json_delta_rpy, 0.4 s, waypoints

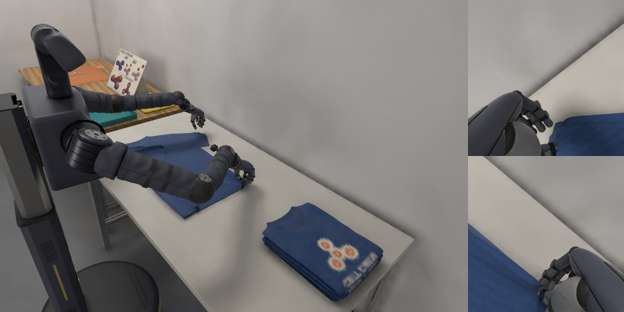R 674 -142 30, 7 1 -100, 99 13 7, 0, tips 16 43 122, 20 58 125, 4 58 125, -12 53 122, -28 55 109. L 724 370 65, 5 1 -100, -99 -13 -6, 21, tips 15 -29 124, 21 -65 125, 4 -65 125, -12 -65 121, -28 -67 109. Base. Camera -37 -1074 876, 49 70 -52, 83 -55 5

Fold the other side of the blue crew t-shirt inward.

{"right": {"position": {"x": 0.0, "y": 0.0, "z": -0.1}, "thumb": {"thumb_x": 3.3, "thumb_y": 24.5, "thumb_z": -12.7}, "index": {"index_x": -0.2, "index_y": -17.9, "index_z": -7.3}, "middle": {"middle_x": 0.3, "middle_y": -7.7, "middle_z": -3.3}, "ring": {"ring_x": 0.0, "ring_y": 1.3, "ring_z": 0.0}, "little": {"little_x": 0.1, "little_y": 0.0, "little_z": 0.0}}, "left": {"position": {"x": 1.6, "y": -0.6, "z": -10.0}, "rotation": {"roll": 0.0, "pitch": 0.1, "yaw": 0.0}, "grip": 0.42, "thumb": {"thumb_x": 0.0, "thumb_y": 9.8, "thumb_z": 0.0}, "index": {"index_x": 0.3, "index_y": -10.5, "index_z": 0.3}, "middle": {"middle_x": 0.0, "middle_y": -9.8, "middle_z": 0.0}, "ring": {"ring_x": 0.0, "ring_y": -10.0, "ring_z": 0.0}, "little": {"little_x": 0.0, "little_y": -10.0, "little_z": 0.0}}, "base": {"forward": 0.1, "left": 0.0, "turn_left": 0.0}}
